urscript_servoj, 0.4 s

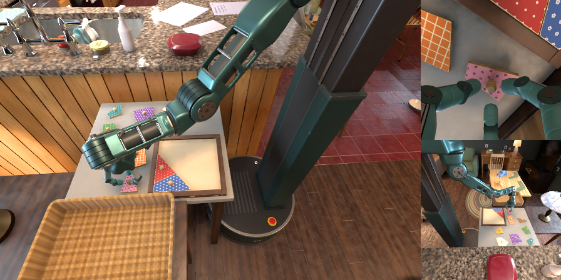R joints -27 40 49 -36 -102 -65, 548 169 787, 8 3 -100, 0 100 3, 29, tips 0 -23 152, 20 11 152, -20 12 152. Torso joints 664. Base. Camera 310 537 1414, -7 -63 -77, -100 9 2
servoj([-0.4779, 0.6956, 0.8560, -0.6337, -1.7885, -1.1325])
rq_move(204)
set_thumb([0.000, -0.023, 0.152])
set_index([0.020, 0.011, 0.152])
set_middle([-0.020, 0.012, 0.152])
set_torso([0.664])
set_base([0.000, 0.000, 0.0000])

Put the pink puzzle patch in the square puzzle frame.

servoj([-0.4767, 0.7062, 0.7587, -0.6227, -1.7059, -1.0843])
rq_move(230)
set_thumb([0.000, -0.014, 0.152])
set_index([0.013, 0.008, 0.152])
set_middle([-0.014, 0.007, 0.153])
set_base([0.000, 0.000, 0.0001])
